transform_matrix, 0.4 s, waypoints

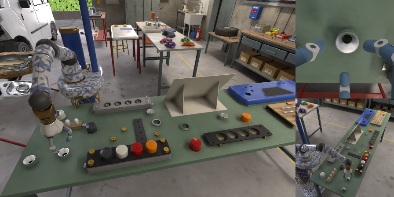R 666 19 86, 0 -1 -100, 50 87 -1, 63, tips 0 -40 147, 34 20 147, -35 20 147. Base. Camera 1244 325 700, -81 18 -57, 20 98 1
matrix: -0.867 0.498 0.001 0.666 0.498 0.867 -0.011 0.019 -0.006 -0.009 -1.000 0.086; gripper: 0.063; thumb: 0.000 -0.040 0.147; index: 0.034 0.020 0.147; middle: -0.035 0.020 0.147
base: 0.000 0.000 0.000

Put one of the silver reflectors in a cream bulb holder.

matrix: -0.867 0.498 0.005 0.669 0.498 0.867 -0.011 0.024 -0.010 -0.008 -1.000 0.026; middle: -0.034 0.020 0.147
